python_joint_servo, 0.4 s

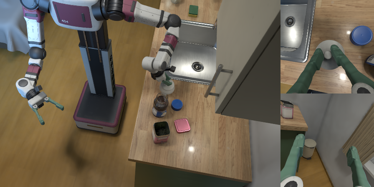R joints 25 2 66 -97 52 -91, 562 1 1080, 52 84 -14, 85 -51 11, 98. L joints -21 79 110 -134 94 126, 207 527 1009, -18 52 -83, 94 33 0, 18. Torso joints 897. Camera 1024 475 2162, -52 -6 -85, -18 98 3
right.servo_j([0.434, 0.030, 1.148, -1.694, 0.909, -1.580])
right.gripper.move(0.098)
left.servo_j([-0.366, 1.374, 1.925, -2.341, 1.646, 2.201])
left.gripper.move(0.018)
torso.move(0.897)

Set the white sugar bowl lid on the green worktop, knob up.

right.servo_j([0.433, 0.031, 1.148, -1.692, 0.909, -1.581])
left.servo_j([-0.384, 1.444, 1.933, -2.281, 1.615, 2.228])
left.gripper.move(0.000)
